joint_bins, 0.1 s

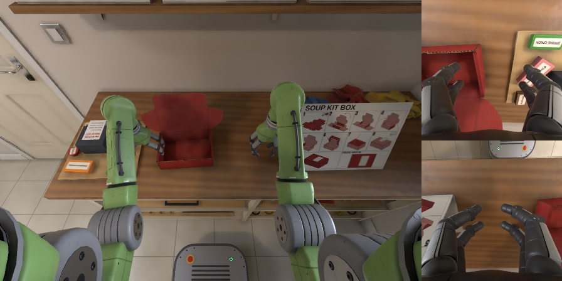R joints 0 -27 96 48 70 -159 -20, 463 -197 170, 0 0 -100, -1 100 0, 32, tips 18 -24 146, 18 24 147, -18 24 147, -18 -24 147. L joints 9 -24 84 53 52 -135 -48, 495 260 123, 11 0 -99, -1 100 0, 113, tips 18 65 147, 18 -64 147, -18 -64 147, -18 63 147. Torso joints 768. Base. Head 0 55. Camera 105 0 744, 57 0 -82, 0 -100 0

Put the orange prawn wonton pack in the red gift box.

128 128 128 128 128 128 128 65 128 128 128 128 128 128 128 128 128 128 128 128 142 128 124 133 129 131 112 246 128 129 128 128 128 128 128 128 128 128 128 128 128 128 128 128 128 128
